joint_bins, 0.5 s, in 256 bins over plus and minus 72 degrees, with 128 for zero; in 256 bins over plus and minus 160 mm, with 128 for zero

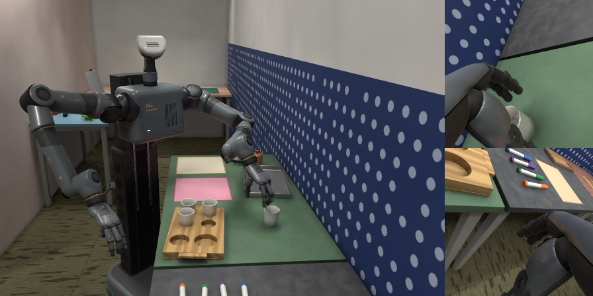R joints -34 110 -20 112 -21 -8 124, 417 -440 56, 0 0 -100, 100 0 0, 96, tips 17 -13 122, 29 106 123, 6 107 125, -18 107 121. L joints 53 41 -64 98 32 -70 69, 641 63 122, -1 0 -100, -100 3 1, 80, tips 16 1 124, 28 -95 125, 6 -95 124, -13 -40 67. Torso joints 666. Base. Camera 1403 -943 736, -65 69 -31, 72 69 2

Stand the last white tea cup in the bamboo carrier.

126 129 130 127 124 129 133 255 128 128 128 128 128 128 128 128 128 128 128 128 127 130 129 112 132 142 117 212 128 128 128 128 128 128 128 128 128 128 128 128 127 128 128 128
